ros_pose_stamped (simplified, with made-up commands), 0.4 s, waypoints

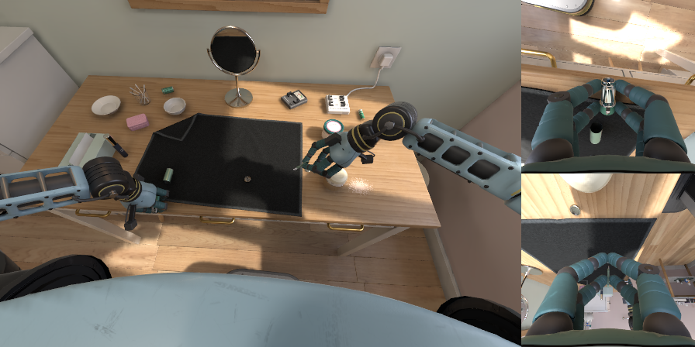R 437 -102 126, 0 56 -83, -100 0 1, 0, tips 19 -7 131, 19 6 130, -19 8 131, -19 -8 131. L 322 345 18, 13 2 -99, -17 99 0, 14, tips 19 15 130, 19 -15 130, -19 -17 130, -19 16 131. Base. Head 6 60. Camera 119 7 617, 49 5 -87, 10 -100 0
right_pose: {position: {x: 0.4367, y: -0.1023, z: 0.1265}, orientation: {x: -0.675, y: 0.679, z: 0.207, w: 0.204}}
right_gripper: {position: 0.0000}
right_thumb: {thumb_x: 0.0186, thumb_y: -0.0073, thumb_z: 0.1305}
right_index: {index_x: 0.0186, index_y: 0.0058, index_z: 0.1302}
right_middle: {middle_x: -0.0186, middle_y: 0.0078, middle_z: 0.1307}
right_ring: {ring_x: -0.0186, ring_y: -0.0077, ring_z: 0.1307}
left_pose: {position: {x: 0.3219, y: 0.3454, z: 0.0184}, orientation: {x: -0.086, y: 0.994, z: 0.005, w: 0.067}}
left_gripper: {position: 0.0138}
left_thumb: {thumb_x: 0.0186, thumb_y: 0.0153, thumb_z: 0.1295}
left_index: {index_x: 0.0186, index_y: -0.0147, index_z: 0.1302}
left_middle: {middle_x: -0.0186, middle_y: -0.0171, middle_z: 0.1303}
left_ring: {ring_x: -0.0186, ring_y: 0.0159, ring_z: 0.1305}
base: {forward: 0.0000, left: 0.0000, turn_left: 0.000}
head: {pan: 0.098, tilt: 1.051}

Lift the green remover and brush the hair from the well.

right_pose: {position: {x: 0.4366, y: -0.1024, z: 0.1265}, orientation: {x: -0.675, y: 0.678, z: 0.207, w: 0.204}}
right_thumb: {thumb_x: 0.0186, thumb_y: -0.0053, thumb_z: 0.1298}
right_index: {index_x: 0.0186, index_y: 0.0026, index_z: 0.1288}
right_middle: {middle_x: -0.0186, middle_y: 0.0031, middle_z: 0.1294}
right_ring: {ring_x: -0.0186, ring_y: -0.0031, ring_z: 0.1294}
left_pose: {position: {x: 0.3217, y: 0.3455, z: 0.0350}, orientation: {x: -0.086, y: 0.994, z: 0.005, w: 0.067}}
left_gripper: {position: 0.0001}
left_thumb: {thumb_x: 0.0186, thumb_y: -0.0022, thumb_z: 0.1218}
left_index: {index_x: 0.0186, index_y: 0.0132, index_z: 0.1152}
left_middle: {middle_x: -0.0186, middle_y: 0.0118, middle_z: 0.1153}
left_ring: {ring_x: -0.0186, ring_y: -0.0134, ring_z: 0.1139}
